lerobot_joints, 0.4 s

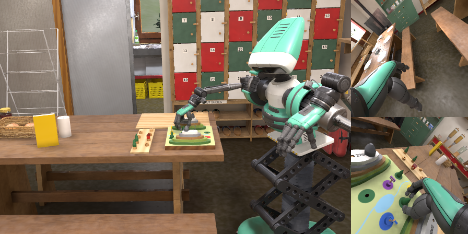R joints 127 113 -118 125 69 -51 18, 440 -428 55, 4 2 -100, 100 0 4, 27, tips 15 24 124, 24 66 126, 6 66 125, -11 43 56, -22 42 51. L joints -26 71 85 105 88 -98 -4, 374 544 285, -1 0 -100, -100 0 1, 96, tips 15 12 123, 21 -106 124, 4 -106 125, -13 -107 122, -28 -104 102. Torso joints 152. Base. Camera 986 1407 693, -25 -92 -29, -96 27 -3
{"right_j1.pos": 126.7, "right_j2.pos": 113.0, "right_j3.pos": -118.1, "right_j4.pos": 125.0, "right_j5.pos": 68.5, "right_j6.pos": -50.7, "right_j7.pos": 18.4, "right_grip.pos": 28, "right_thumb_x.pos": 15.3, "right_thumb_y.pos": 23.8, "right_thumb_z.pos": 124.2, "right_index_x.pos": 24.4, "right_index_y.pos": 65.6, "right_index_z.pos": 126.0, "right_middle_x.pos": 6.5, "right_middle_y.pos": 66.1, "right_middle_z.pos": 125.3, "right_ring_x.pos": -10.5, "right_ring_y.pos": 42.7, "right_ring_z.pos": 56.0, "right_little_x.pos": -22.0, "right_little_y.pos": 41.8, "right_little_z.pos": 51.2, "left_j1.pos": -26.5, "left_j2.pos": 71.3, "left_j3.pos": 85.4, "left_j4.pos": 104.7, "left_j5.pos": 88.0, "left_j6.pos": -98.3, "left_j7.pos": -4.0, "left_grip.pos": 100, "left_thumb_x.pos": 15.1, "left_thumb_y.pos": 12.0, "left_thumb_z.pos": 123.1, "left_index_x.pos": 21.1, "left_index_y.pos": -105.7, "left_index_z.pos": 124.2, "left_middle_x.pos": 4.0, "left_middle_y.pos": -106.2, "left_middle_z.pos": 125.3, "left_ring_x.pos": -12.5, "left_ring_y.pos": -106.9, "left_ring_z.pos": 121.5, "left_little_x.pos": -28.1, "left_little_y.pos": -104.4, "left_little_z.pos": 102.2, "t1.pos": 152.0, "forward.pos": 0.0, "left.pos": 0.0, "turn_left.pos": 0.0}

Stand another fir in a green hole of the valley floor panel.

{"right_j1.pos": 128.0, "right_j2.pos": 97.5, "right_j3.pos": -112.1, "right_j4.pos": 114.6, "right_j5.pos": 77.5, "right_j6.pos": -54.1, "right_j7.pos": 18.5, "right_grip.pos": 26, "right_thumb_x.pos": 15.4, "right_thumb_y.pos": 26.5, "right_thumb_z.pos": 124.2, "right_index_x.pos": 23.4, "right_index_y.pos": 66.6, "right_index_z.pos": 125.0, "right_middle_x.pos": 6.5, "right_middle_y.pos": 65.8, "right_middle_z.pos": 125.3, "right_ring_x.pos": -10.5, "right_ring_y.pos": 40.2, "right_ring_z.pos": 62.3, "right_little_x.pos": -20.9, "right_little_y.pos": 38.3, "right_little_z.pos": 57.2, "left_j1.pos": -26.5, "left_j2.pos": 71.4, "left_j3.pos": 85.4, "left_j4.pos": 104.7, "left_j5.pos": 88.0, "left_j6.pos": -98.2, "left_j7.pos": -4.0, "left_grip.pos": 100, "left_thumb_x.pos": 15.0, "left_thumb_y.pos": 12.0, "left_thumb_z.pos": 123.1, "left_index_x.pos": 21.1, "left_index_y.pos": -105.7, "left_index_z.pos": 124.2, "left_middle_x.pos": 4.0, "left_middle_y.pos": -106.2, "left_middle_z.pos": 125.3, "left_ring_x.pos": -12.5, "left_ring_y.pos": -106.9, "left_ring_z.pos": 121.5, "left_little_x.pos": -28.1, "left_little_y.pos": -104.4, "left_little_z.pos": 102.2, "t1.pos": 152.0, "forward.pos": 0.0, "left.pos": 0.1, "turn_left.pos": 0.0}
